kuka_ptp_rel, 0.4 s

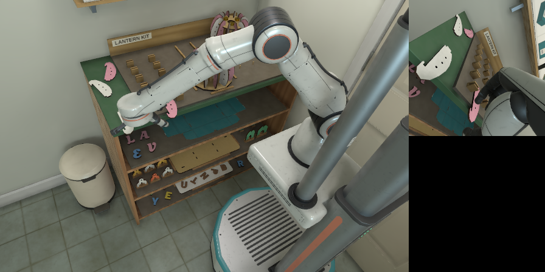R joints -63 38 92 -80 89 65, 468 391 918, 4 -52 -85, 98 -15 13, 37, tips 21 26 177, 22 107 178, 9 62 105, -14 57 94, -30 56 85. Torso joints 530. Base. Camera -261 678 1699, 54 -37 -75, -49 -87 7

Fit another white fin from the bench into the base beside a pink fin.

PTP_REL {A1 -3.88, A2 1.33, A3 0.60, A4 -2.55, A5 -5.58, A6 -21.85}
GRIP(37.6)
